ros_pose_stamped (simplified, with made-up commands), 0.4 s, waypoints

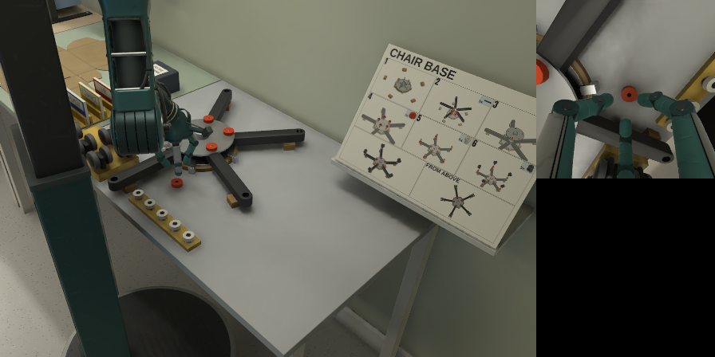R 176 96 847, 0 -1 -100, -97 -25 0, 40, tips 0 -28 152, 24 14 152, -24 14 153. Base. Camera -169 -935 1640, 41 67 -61, 87 -50 4
pose: {position: {x: 0.1764, y: 0.0956, z: 0.8468}, orientation: {x: 0.790, y: -0.613, z: 0.003, w: 0.002}}
gripper: {position: 0.0397}
thumb: {thumb_x: 0.0000, thumb_y: -0.0284, thumb_z: 0.1523}
index: {index_x: 0.0242, index_y: 0.0140, index_z: 0.1525}
middle: {middle_x: -0.0243, middle_y: 0.0140, middle_z: 0.1526}
base: {forward: 0.0000, left: 0.0000, turn_left: 0.000}

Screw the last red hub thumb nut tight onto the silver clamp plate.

pose: {position: {x: 0.1667, y: 0.0918, z: 0.8398}, orientation: {x: 0.823, y: -0.568, z: 0.000, w: 0.000}}
thumb: {thumb_x: 0.0000, thumb_y: -0.0280, thumb_z: 0.1524}
index: {index_x: 0.0237, index_y: 0.0134, index_z: 0.1519}
middle: {middle_x: -0.0245, middle_y: 0.0136, middle_z: 0.1526}
base: {forward: -0.0001, left: 0.0000, turn_left: 0.000}
